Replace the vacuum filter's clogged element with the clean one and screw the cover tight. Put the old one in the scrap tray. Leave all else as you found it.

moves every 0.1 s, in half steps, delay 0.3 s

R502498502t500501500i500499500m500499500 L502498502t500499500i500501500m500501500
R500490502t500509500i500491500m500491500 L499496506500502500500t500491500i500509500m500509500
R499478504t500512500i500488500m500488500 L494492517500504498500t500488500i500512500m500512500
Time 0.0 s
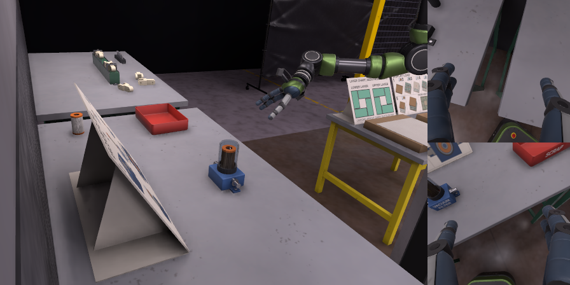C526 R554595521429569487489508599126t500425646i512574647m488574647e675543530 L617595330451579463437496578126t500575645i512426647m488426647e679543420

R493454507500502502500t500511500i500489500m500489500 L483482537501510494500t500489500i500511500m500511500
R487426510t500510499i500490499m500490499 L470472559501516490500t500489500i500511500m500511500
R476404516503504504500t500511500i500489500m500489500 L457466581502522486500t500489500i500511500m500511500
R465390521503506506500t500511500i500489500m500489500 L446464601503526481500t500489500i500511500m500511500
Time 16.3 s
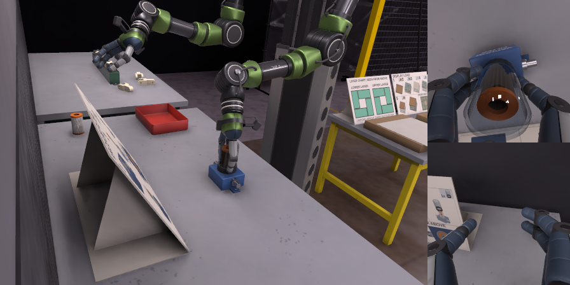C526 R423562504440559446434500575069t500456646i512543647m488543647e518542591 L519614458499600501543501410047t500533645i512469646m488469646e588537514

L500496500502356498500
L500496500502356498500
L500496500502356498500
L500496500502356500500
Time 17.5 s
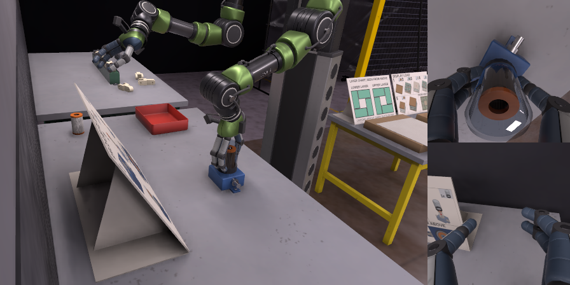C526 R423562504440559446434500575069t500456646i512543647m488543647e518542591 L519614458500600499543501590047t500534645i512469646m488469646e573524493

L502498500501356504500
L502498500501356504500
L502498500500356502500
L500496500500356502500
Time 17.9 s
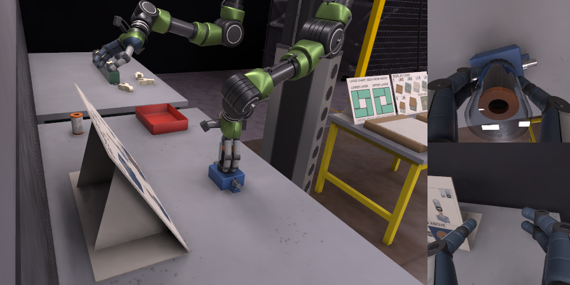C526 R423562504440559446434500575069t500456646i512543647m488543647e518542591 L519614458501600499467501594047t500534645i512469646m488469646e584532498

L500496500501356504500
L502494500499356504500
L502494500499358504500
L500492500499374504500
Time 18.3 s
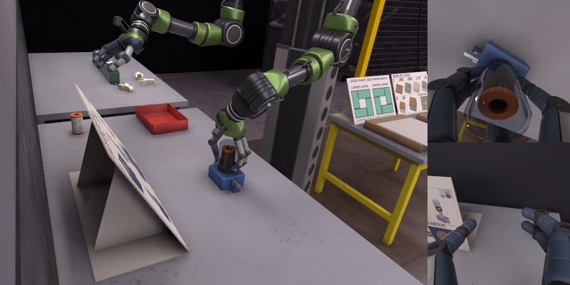C526 R423562504440559446434500575069t500456646i512543647m488543647e518542591 L519614458502600500410502544047t500534645i512469646m488469646e595538508

L500490500497398505500
L500490500496432503500
hold
hold
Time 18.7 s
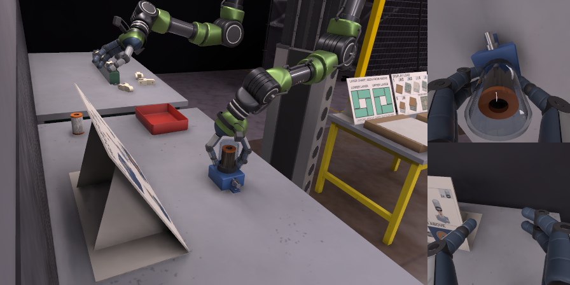C526 R423562504440559446434500575069t500456646i512543647m488543647e518542591 L519613458501600501403501474047t500534645i512469646m488469646e601541517

hold
hold
hold
L500492500500498502500t500476493i500519495m500519495
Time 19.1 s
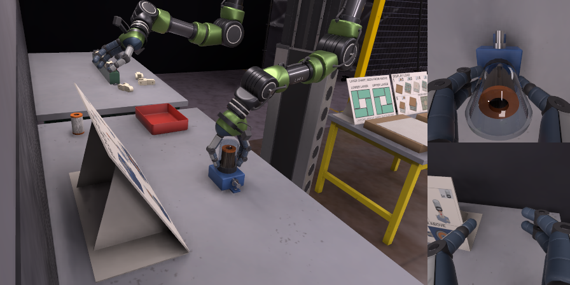C526 R423562503440559446434500575069t500456646i512543647m488543647e518542591 L519613458500600500409500459047t500534645i512469646m488469646e602541518

L500492500500496502500t500490498i500508498m500508498
L500492500500494500500t500501500i500499500m500499500
L500492500500496500500t500502500i500499500m500499500
L502494500500516500500t500503500i500498500m500498500
L502498502500544500500t500504500i500498500m500498500
L504500501500578500500i500495500m500495500
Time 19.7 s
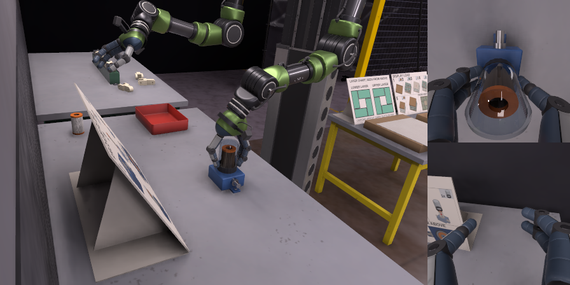C526 R423562504440559446434500575069t500456646i512543647m488543647e518542591 L519613458500600500409500458051t500535645i512467647m488467647e602541518

L502502502500606500500t500503501m500495500
L502500502500626500500m500497500
L500500502500638502500
L500498500500644502500
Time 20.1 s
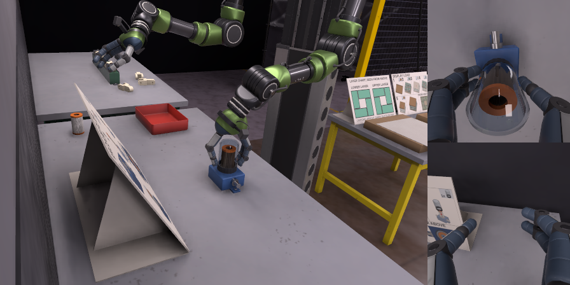C526 R423562504440559446434500575069t500456646i512543647m488543647e518542591 L519613458501600500402501482058t500538645i512463647m488463647e601541515

L498498500502644502500
L500498502502644502500
L500498502504644499500
L503498504504644499500
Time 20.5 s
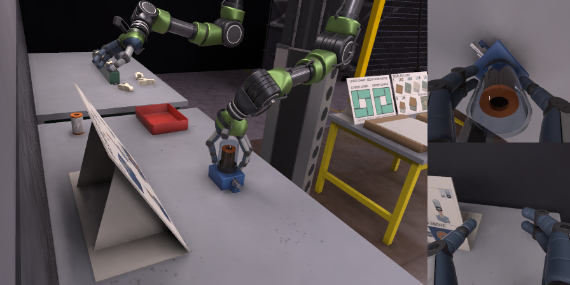C526 R423562504440559446434500575069t500456646i512543647m488543647e518542591 L519613457501600498421501561062t500540646i512461647m488461647e593537507

L501498504502644498500
L503498504502644498500
L503496504502644498500
L503496504502644498500
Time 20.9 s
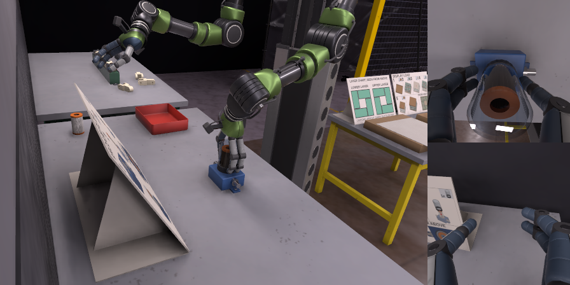C526 R423562504440559446434500575069t500456646i512543647m488543647e518542591 L519613457499600499488501599062t500540646i512461647m488461647e582530497

L503496504502644498500
L505498503500646498500
L505498503499646496500
L505498503499644496500
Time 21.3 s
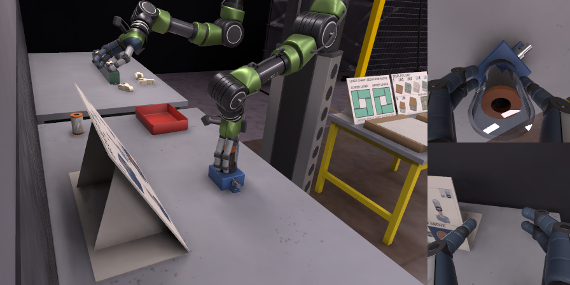C526 R423562504440559446434500575069t500456646i512543647m488543647e518542591 L519613457499600499554501584062t500540646i512461647m488461647e571523493

L503498504498644498500
L505498503498644498500
L505498503498644498500
L505498503498644498500
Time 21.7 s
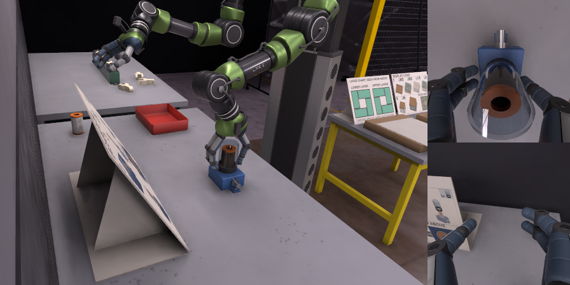C526 R423562504440559446434500575069t500456646i512543647m488543647e518542591 L518613457499600500598501521062t500540646i512461647m488461647e569524499

L504500501498644498500
L504500501498644498500
L504500501498644500500
L504498501498644500500
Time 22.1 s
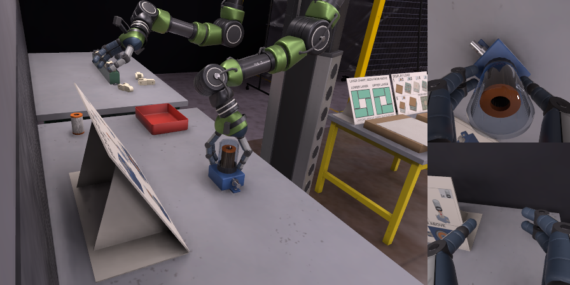C526 R423562504440559446434500575069t500456646i512543647m488543647e518542591 L518613458499600501583501445062t500540646i512461647m488461647e578532508

L504498499498644502500
L504498499496642503500
L504498499497640505500t500497500i500503500m500503500
L502498498497622505500t500495500i500505500m500505500
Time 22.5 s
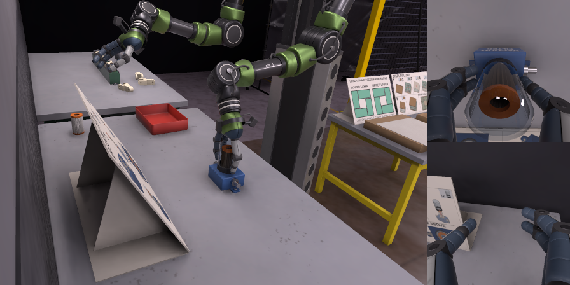C526 R423562504440559446434500575069t500456646i512543647m488543647e518542591 L519614458501600502520501402062t500540646i512461647m488461647e591538515

L500498498497600505500t500495500
L499498496499566504500t500499500i500505500m500505500
L500498500499534504500t500501500i500505500m500505500
L502498500500510502500i500505500m500505500
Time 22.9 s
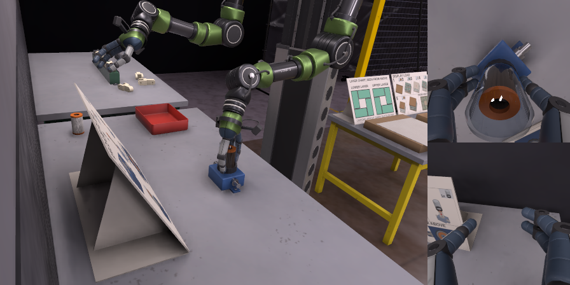C526 R423562504440559446434500575069t500456646i512543647m488543647e518542591 L519614458502600501449501414056t500537646i512464647m488464647e600541518

L502498500500498502500t500496499i500503499m500503499
L502498500500480502500t500484497i500510498m500510498
L500498500500458502500t500474492i500518495m500518495
L500498500500424500500t500472491i500522494m500522494
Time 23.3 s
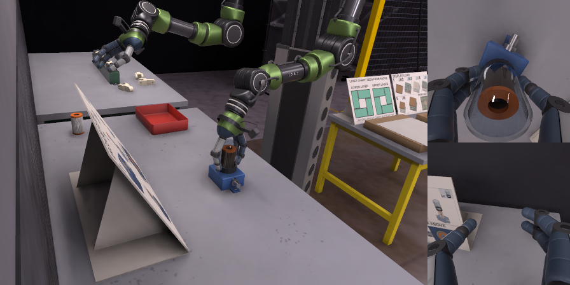C526 R423562504440559446434500575069t500456646i512543647m488543647e518542591 L519614458500600500433500426052t500537646i512467647m488467647e601541519

L500498502500394500500m500523494
L502498502500372500500t500473491i500524493m500524493
L500498502498362500500
L500498502498358498500
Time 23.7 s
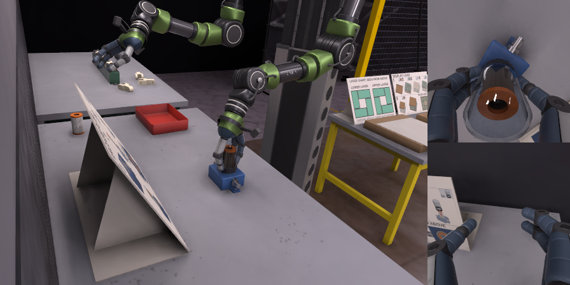C526 R423562503440559446434500575069t500456646i512543647m488543647e518542591 L519614458500600501453501412048t500533645i512468646m488468646e598541518

L500496502498356498500
L500496500498356498500
L500496500500356498500
L500496500500356498500
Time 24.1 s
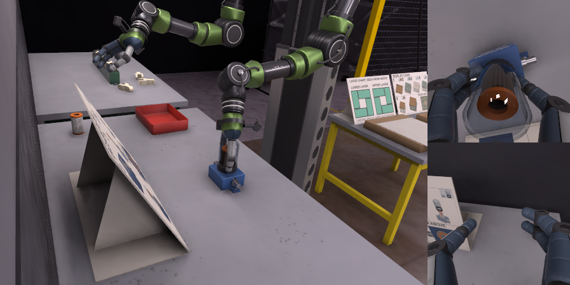C526 R423562504440559446434500575069t500456646i512543647m488543647e518542591 L519614458499600501525501403047t500533645i512469646m488469646e587537514

L500496500502356498500
L500496500502356498500
L500496500502356498500t500472491i500522494m500522494
L500496500502356498500
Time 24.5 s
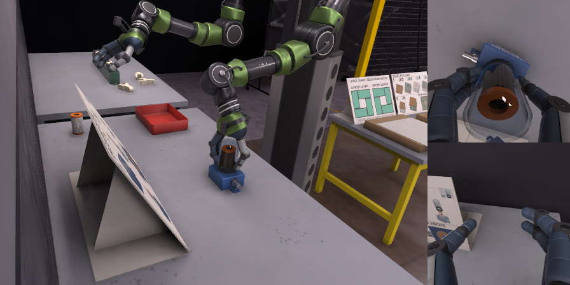C526 R423562504439559446434500575069t500456646i512543647m488543647e518542591 L519614458499600500586501449047t500533645i512469646m488469646e575530506

L502496500502356500500
L502496500502356500500
L502496500502356500500
L502496500502356502500
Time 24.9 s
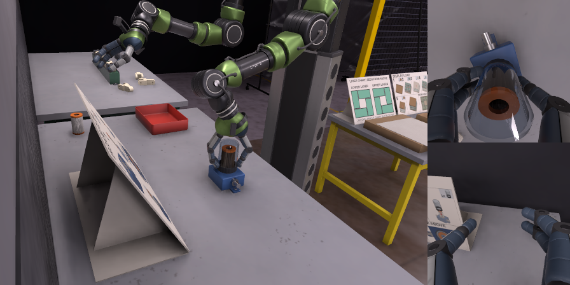C526 R423562504440559446434500575069t500456646i512543647m488543647e518542591 L519614458500600499597501525047t500534645i512469646m488469646e568523497

L502496500502356502500
L502496500502356502500
L500496500502356502500
L500498500502356502500
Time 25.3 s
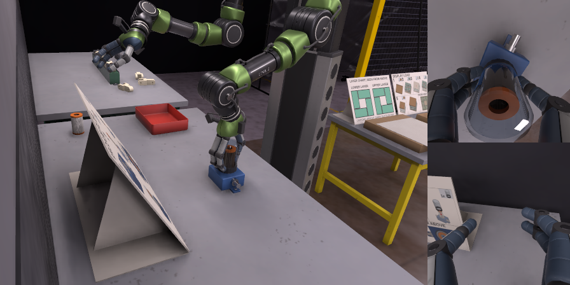C526 R423562504440559446434500575069t500456646i512543647m488543647e518542591 L519614458500600499543501590047t500534645i512469646m488469646e573524493

L502498500501356504500
L502496500501356504500
L502496500501356504500
L500496500501356504500
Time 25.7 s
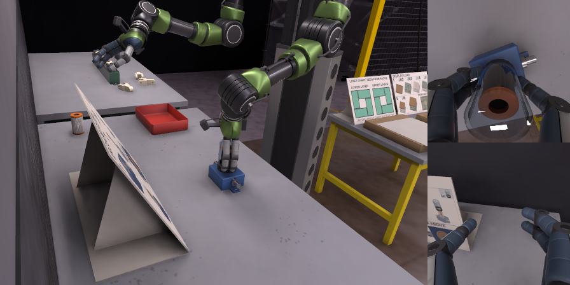C526 R423562504440559446434500575069t500456646i512543647m488543647e518542591 L519614458501600499477501597047t500534645i512469646m488469646e584532498

L500496500500356502500
L502494500498356502500
L502492500498358502500
L500492500499374504500
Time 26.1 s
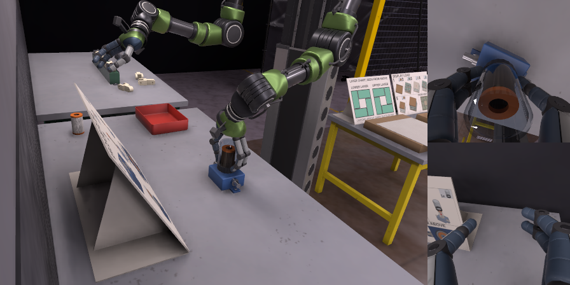C526 R423562504440559446434500575069t500456646i512543647m488543647e518542591 L519614458501600500415501552047t500534645i512469646m488469646e595538509

L500490500497398505500
L500490500497432505500
hold
L500490500498484502500
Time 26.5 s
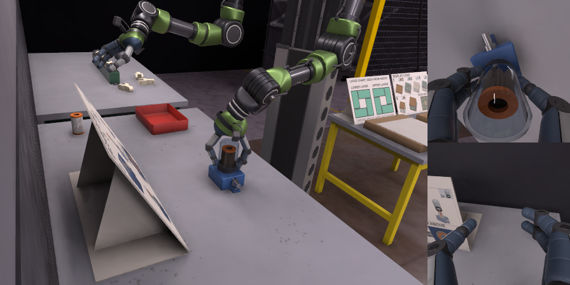C526 R423562504440559446434500575069t500456646i512543647m488543647e518542591 L519613458501600501403501474048t500534645i512469646m488469646e601541516

hold
hold
hold
L500492500500498500500t500476493i500519495m500520495
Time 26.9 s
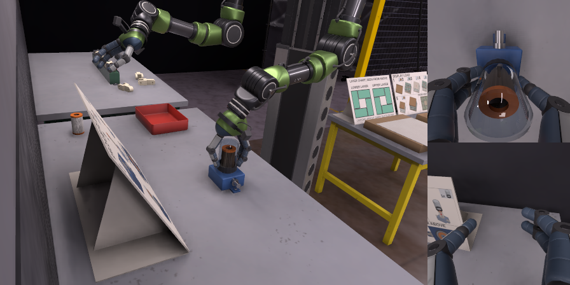C526 R423562503440559446434500575069t500456646i512543647m488543647e518542591 L519613458500600500409500459048t500534645i512469646m488469646e602541518

L500492500500496500500t500490498i500508498m500508498
L502492500500494500500t500501500i500499500m500499500
L502492500498498500500t500502500i500498500m500498500
L502494500498518502500t500503500i500498500m500498500
L503498504500544500500t500504500i500498500m500498500
